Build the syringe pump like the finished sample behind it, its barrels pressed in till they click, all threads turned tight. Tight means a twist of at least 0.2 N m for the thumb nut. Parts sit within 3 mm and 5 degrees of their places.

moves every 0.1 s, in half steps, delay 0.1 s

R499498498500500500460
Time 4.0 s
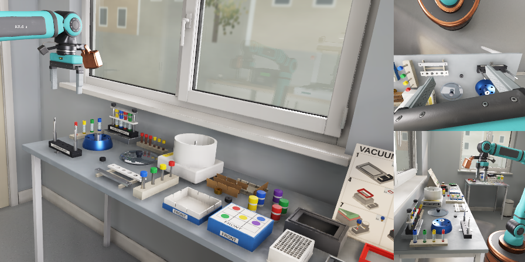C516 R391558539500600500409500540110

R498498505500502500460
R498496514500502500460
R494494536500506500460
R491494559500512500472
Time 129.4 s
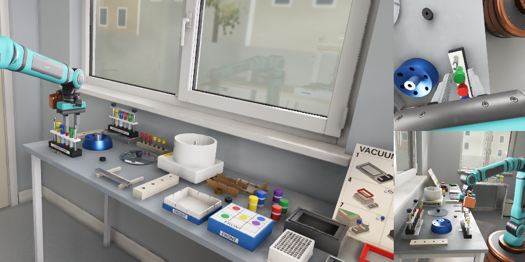C516 R376610588500600500442500419037

R514446485
R536440464
R563448437
R590464413
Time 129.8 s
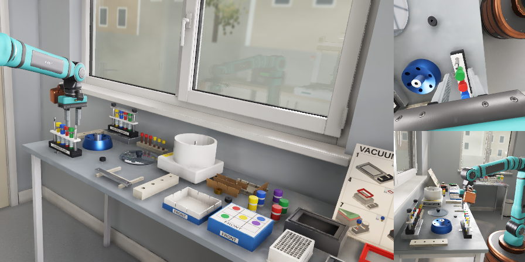C516 R380603585500600500442500419037

R606480397
R614490391
R616498390
R617500389
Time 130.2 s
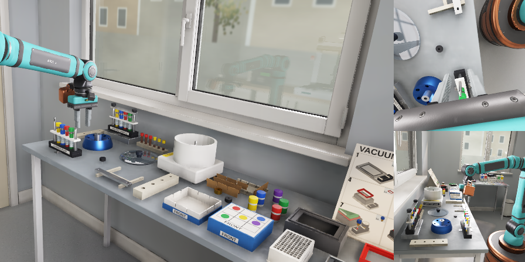C516 R397599569499600500442500419037

R617502389
R617506389
R617514389
R614526391
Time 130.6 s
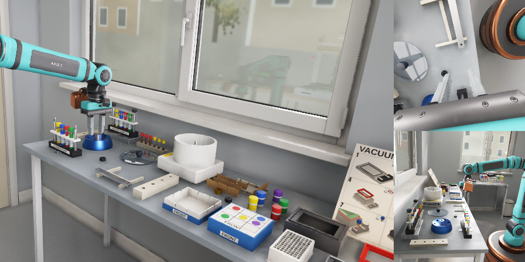C516 R417600551499600500442500419037

R609538395
R596556407
R577570425
R554576449
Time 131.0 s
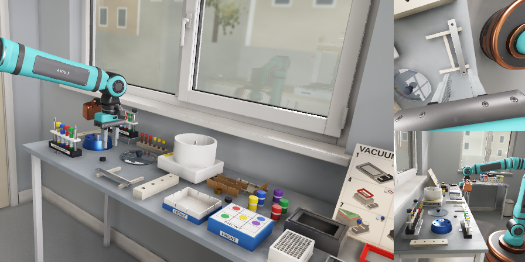C516 R435607534499600501442500419037

R532574469
R514560482
R504544492
R500526497
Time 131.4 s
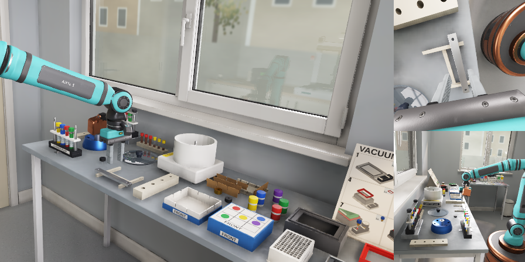C516 R440619529500600500442500419037

hold
hold
hold
R499498498
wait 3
R497498500
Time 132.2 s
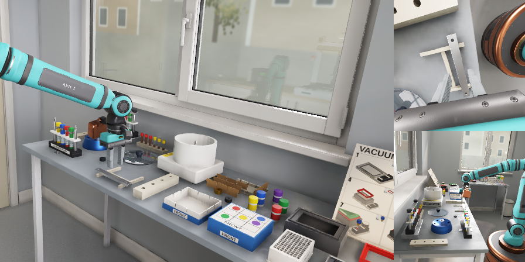C516 R441621529500600500442500419037

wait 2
R497504500
R497514500
R497530500
R497544500
R497550500
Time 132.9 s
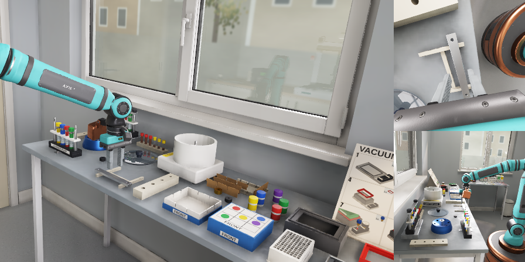C516 R440624529500600500442500419037

R499548498
R498538497
R499526498
R499514498
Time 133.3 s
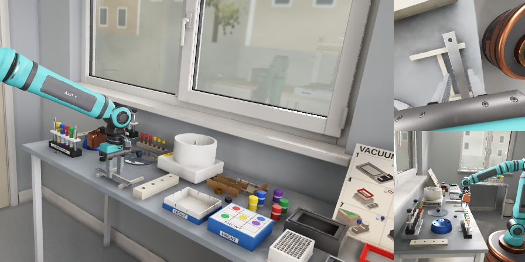C516 R440632529500600500442500419037

R497508500
hold
hold
R499498498
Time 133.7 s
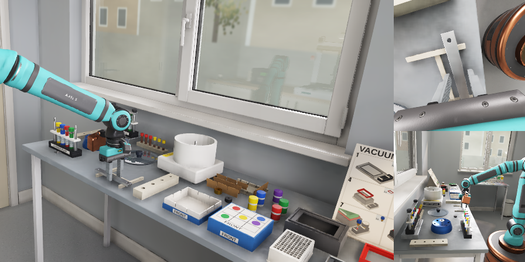C516 R440634529500600500442500419037

R499498498500498500464
hold
hold
hold
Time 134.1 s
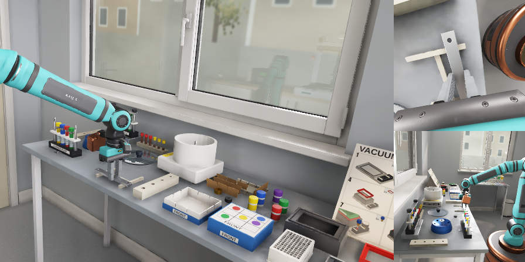C516 R440635529500600500442500418021

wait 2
R499488498
R497474500
R497448502
R492426506
R480398517
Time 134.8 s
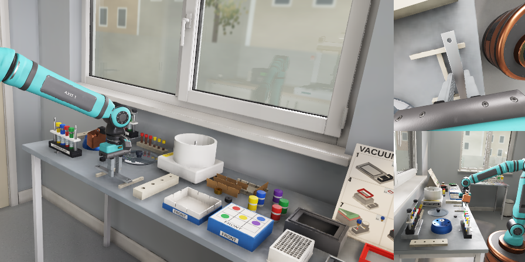C516 R440630529500600500442500418021

R465380530
R441376549
R424386566500502500500
R405406581
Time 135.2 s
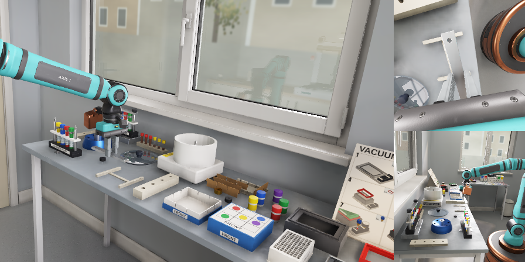C516 R434611535500600500442500418021

R395426594
R387450600
R382466604
R379482606
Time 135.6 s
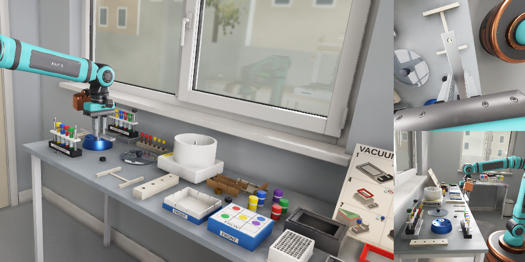C516 R417599550501600499442500419021

R377490607
R377496607
R379498609
R379500606
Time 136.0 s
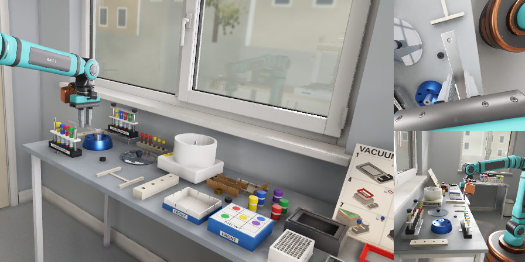C516 R397597568501600499442500419021

R384502603
R393502594
R406502585
R423504567
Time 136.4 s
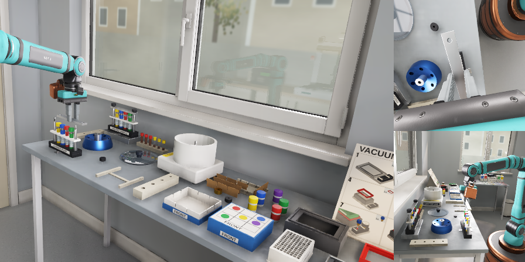C516 R378598585501600499442500419021

R440508553
R463512531
R482514516
R495512503
